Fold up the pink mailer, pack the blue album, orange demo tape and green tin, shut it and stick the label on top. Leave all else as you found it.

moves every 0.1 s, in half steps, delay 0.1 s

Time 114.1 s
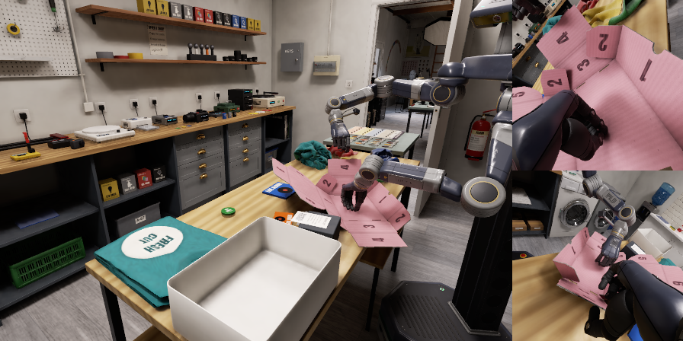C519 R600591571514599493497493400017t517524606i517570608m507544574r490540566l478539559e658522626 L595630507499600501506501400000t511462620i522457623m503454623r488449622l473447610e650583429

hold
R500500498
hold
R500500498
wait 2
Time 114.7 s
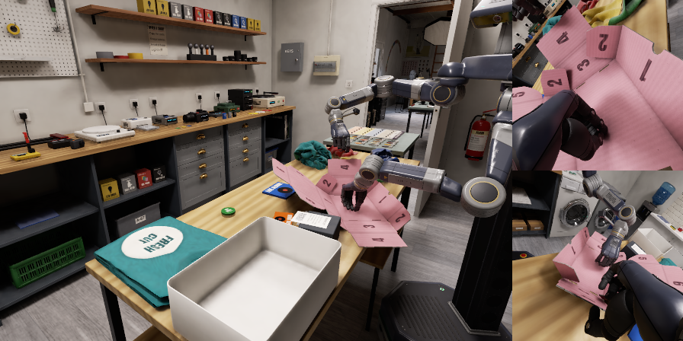C519 R600591571514599493497493400017t517524606i517570608m507544574r490540566l478539559e658522626 L595630507499600501506501400000t511462620i522457623m503454623r488449622l473447610e650583429

Rt500500501i500501502
Rt501495508i499507510m499500510r500499503l501500501
Rt501483516i500520516m498511531r499500521l501497512
Rt500471516i502527514m497540547r497523548l499507536
Rt500470509i504526506m498553540r496550552l494537547
Rt498480501i504515500m499549519r498564532l492561532
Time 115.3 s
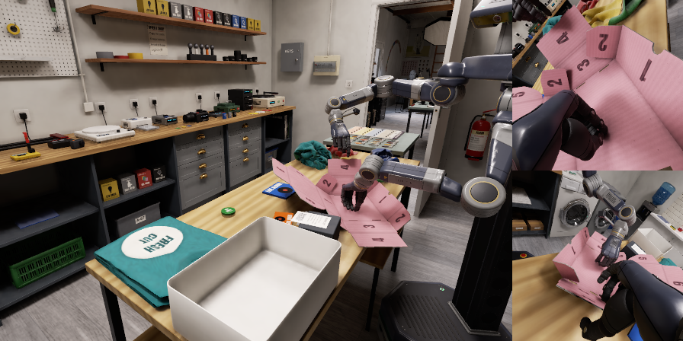C519 R600591571514599493497493400062t518502624i518595625m504565616r489548603l480539585e658522626 L595630507499600501506501400000t511462620i522457623m503454623r488449622l473447610e650583429

Rt498491499i503507499m500529503r500540509l493554509
Rt498497499m500513499r501519498l498532493
Rr500509498l500512494
Rr500507499l501506497
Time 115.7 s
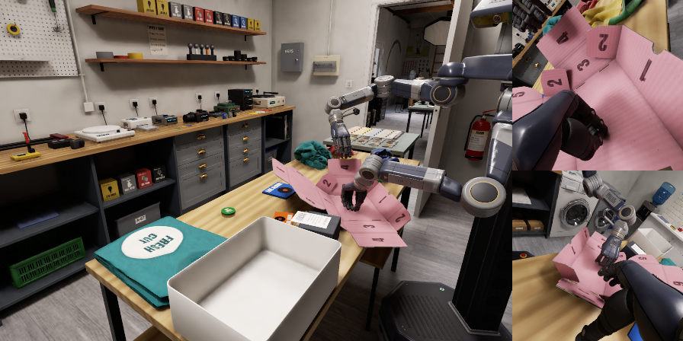C519 R600591571514599493497493400096t516488623i521606624m503605625r487601622l471599605e658522626 L595630507499600501506501400000t511462620i522457623m503454623r488449622l473447610e650583429

R500500496
R497500490496502504500t500499500
R494500478491502509500e502506502 Li502493503
R490500469485504511500e502508502
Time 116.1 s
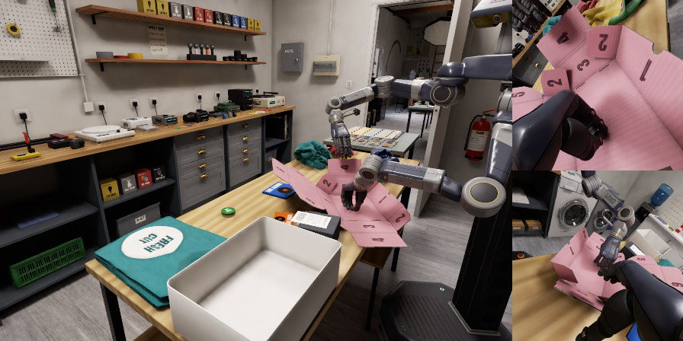C519 R599591569512599491496491400096t515488623i521606624m503606625r487607622l472604602e658522626 L595630507499600501506501400000t511462620i522457623m503454623r488449622l473447610e650583429

R487496459481506513500e504516504
R484492449477508518500e511522507
R482488441474510522500e515526509
R479480437472514524500e513528507
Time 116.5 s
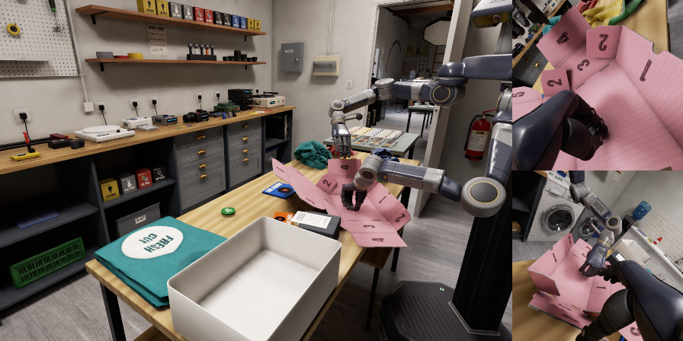C519 R595590558499597476493476403096t515487623i521606624m503606625r487607622l472604602e660525627 L595630507499600501506501400000t511462620i522457623m503454623r488449622l473447610e650583429

R475472436470518524500e515532507
R471462438468522526500e521538509
R470456444466528527500e523540508
R470450452466532525500e523540506
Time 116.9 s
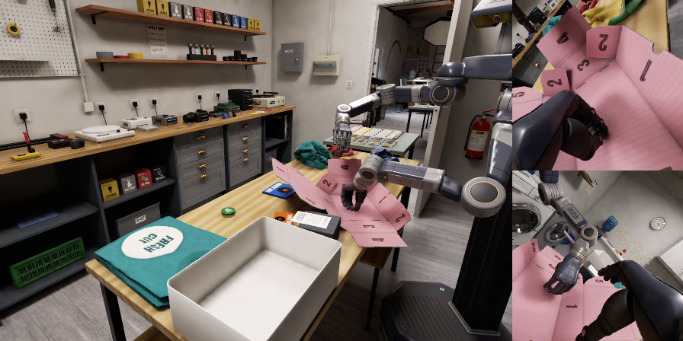C519 R588582544476587456486452413096t515487623i521606624m503606625r487607622l472604602e663532629 L595630507499600501506501400000t511462620i522457623m503454623r488449622l473447610e650583429

R469446464468538522500e527542506
R470444476471542518500e528546504 Lm498491505
R475448490475544512500e530546504
R480454503477546508500e532548502
